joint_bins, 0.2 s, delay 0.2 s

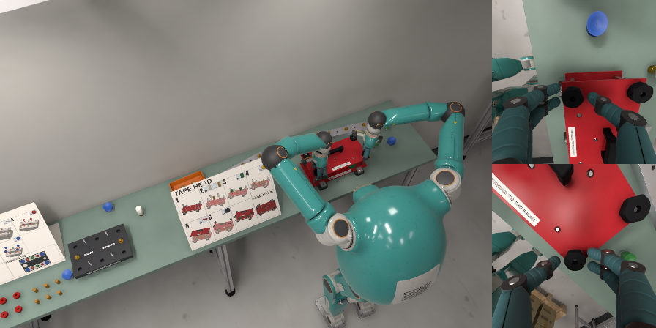R joints 93 64 -73 120 -84 86 -65, 389 -153 978, 0 1 -100, 77 -64 0, 40, tips 0 -29 145, 12 28 146, -12 28 147. L joints 125 52 -110 116 -70 61 72, 391 91 976, 2 1 -100, 100 -9 2, 40, tips 0 29 145, 12 -28 147, -12 -28 147. Torso joints 476. Base. Camera -490 720 2639, 52 -18 -83, -38 -93 -4

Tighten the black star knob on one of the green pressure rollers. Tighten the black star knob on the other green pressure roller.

124 127 132 128 126 131 39 81 128 128 128 128 128 128 128 128 128 136 123 116 127 136 120 212 82 128 128 128 128 128 128 128 128 128 129 128 128 128
